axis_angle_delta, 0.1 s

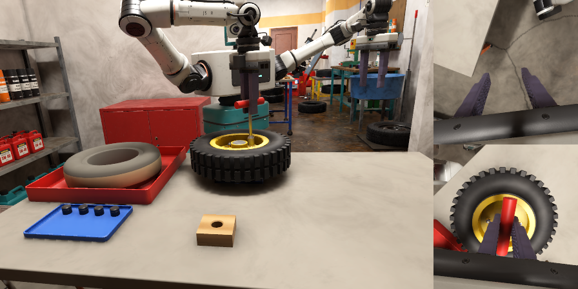R 352 -207 1046, 0 0 -100, 100 -5 0, 21. L 468 283 1078, 0 0 -100, -97 25 0, 62. Base. Camera 970 -781 1197, -78 56 -29, 60 80 -6

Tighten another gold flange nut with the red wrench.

right position: 0.0 0.0 0.6; rotation: 0.00 0.00 1.00 13.0; gripper: 0.0
left position: 0.0 0.0 0.0; rotation: -0.56 0.55 0.62 0.1
base: 0.0 0.0 0.0
